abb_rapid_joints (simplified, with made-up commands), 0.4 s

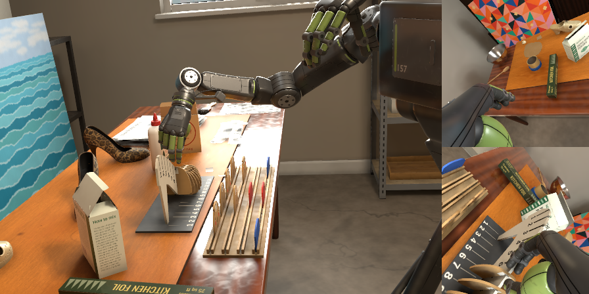R joints 42 38 -10 64 66 -80 -68, 587 -394 158, 17 -11 -98, 55 83 0, 13, tips 15 33 124, 24 62 126, 6 61 125, -10 40 66, -22 39 60. L joints 115 50 -76 114 85 -98 63, 445 183 483, 0 0 -100, -100 0 0, 96, tips 15 12 123, 21 -106 124, 4 -106 125, -13 -107 122, -28 -104 102. Torso joints 456. Base. Camera 967 943 625, -34 -89 -31, -92 38 -8
T_ROB_R: MoveAbsJ [42.2,38.3,-10.2,64.2,65.6,-79.7,-67.8], v10, fine, tool0;
T_ROB_R: g_MoveTo 13.5;
T_ROB_R: Set_thumb [15.0,32.9,124.5];
T_ROB_R: Set_index [23.5,62.1,126.1];
T_ROB_R: Set_middle [6.2,60.6,125.3];
T_ROB_R: Set_ring [-9.7,40.2,65.9];
T_ROB_R: Set_little [-21.5,38.9,59.8];
T_ROB_L: MoveAbsJ [114.5,49.6,-75.6,113.7,84.6,-97.6,62.8], v10, fine, tool0;
T_ROB_L: g_MoveTo 96.0;
T_ROB_L: Set_thumb [15.1,12.0,123.1];
T_ROB_L: Set_index [21.1,-105.6,124.2];
T_ROB_L: Set_middle [4.0,-106.2,125.3];
T_ROB_L: Set_ring [-12.5,-106.9,121.5];
T_ROB_L: Set_little [-28.1,-104.4,102.2];
Set_torso [455.7];
Set_base [0.0,0.0,0.0];

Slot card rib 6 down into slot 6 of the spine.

T_ROB_R: MoveAbsJ [29.5,37.8,-8.7,88.1,47.7,-74.3,-29.3], v300, fine, tool0;
T_ROB_R: g_MoveTo 13.1;
T_ROB_R: Set_thumb [14.2,32.5,124.5];
T_ROB_R: Set_index [23.6,60.6,125.3];
T_ROB_R: Set_middle [6.3,60.7,125.5];
T_ROB_R: Set_ring [-9.8,40.2,65.7];
T_ROB_R: Set_little [-21.1,39.4,59.4];
Set_base [-0.1,-0.1,0.0];
